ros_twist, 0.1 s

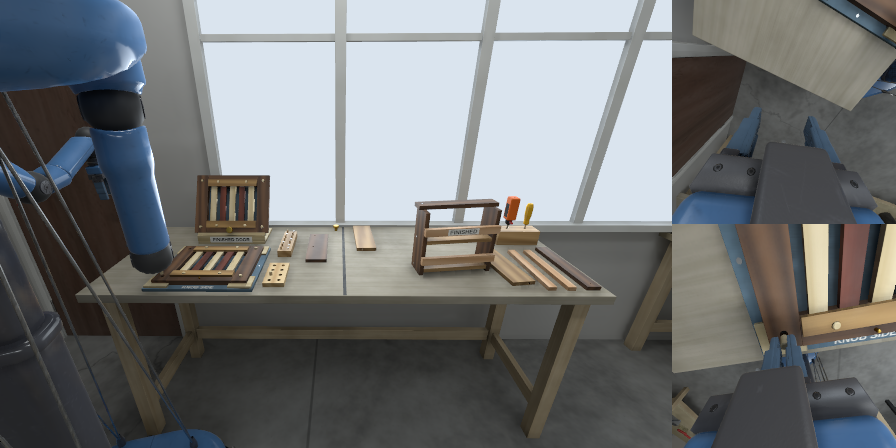R 407 -106 73, 0 0 -100, -23 -97 0, 10. L 671 113 291, 6 -1 -100, -100 -1 -6, 63. Base. Camera -696 -516 648, 90 -21 -38, -23 -97 0

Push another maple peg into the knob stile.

right_twist: {linear: {x: 0.001, y: 0.000, z: -0.022}, angular: {x: 0.00, y: 0.00, z: 0.00}}
right_gripper: {position: 0.000}
left_twist: {linear: {x: 0.000, y: 0.000, z: 0.000}, angular: {x: 0.00, y: 0.00, z: 0.00}}
left_gripper: {position: 0.063}
cmd_vel: {linear: {x: 0.000, y: 0.000}, angular: {z: 0.00}}
